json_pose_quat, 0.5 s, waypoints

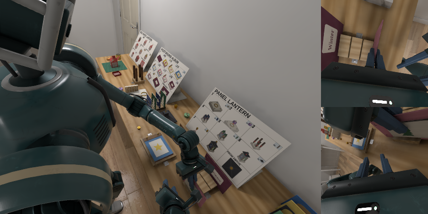R 320 -141 96, 28 72 -63, 57 -65 -50, 33. L 417 -163 85, 7 -41 -91, -99 -12 -3, 4. Base. Camera 164 -336 714, 31 69 -66, 93 -35 7
{"right": {"position": [0.320, -0.141, 0.096], "rotation": [0.349, -0.874, -0.226, -0.250], "gripper": 0.033}, "left": {"position": [0.417, -0.163, 0.085], "rotation": [0.133, 0.729, -0.650, 0.169], "gripper": 0.004}, "base": [0.000, 0.000, 0.000]}

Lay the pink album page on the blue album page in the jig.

{"left": {"position": [0.418, -0.157, 0.198], "rotation": [0.146, 0.727, -0.649, 0.169], "gripper": 0.000}}
